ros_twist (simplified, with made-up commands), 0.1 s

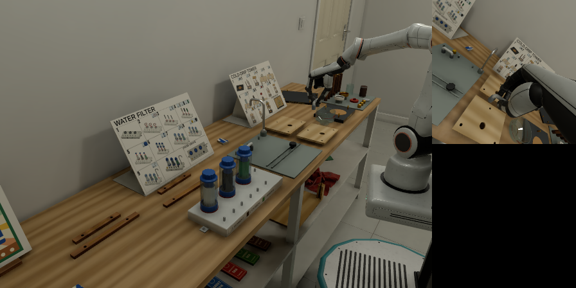R 458 -294 983, 6 -3 -100, 98 -21 7, 6, tips 21 54 176, 33 82 177, 9 81 178, -15 61 79, -31 59 72. Base. Camera 288 1327 1517, 35 -83 -44, -92 -39 0

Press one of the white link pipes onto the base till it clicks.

twist: {linear: {x: 0.052, y: 0.290, z: 0.009}, angular: {x: 0.00, y: 0.00, z: 0.00}}
gripper: {position: 0.000}
thumb: {thumb_x: 0.000, thumb_y: 0.000, thumb_z: 0.000}
index: {index_x: 0.000, index_y: 0.000, index_z: 0.000}
middle: {middle_x: 0.000, middle_y: 0.000, middle_z: 0.000}
ring: {ring_x: 0.000, ring_y: 0.000, ring_z: 0.000}
little: {little_x: 0.000, little_y: 0.000, little_z: 0.000}
cmd_vel: {linear: {x: 0.000, y: 0.000}, angular: {z: 0.00}}
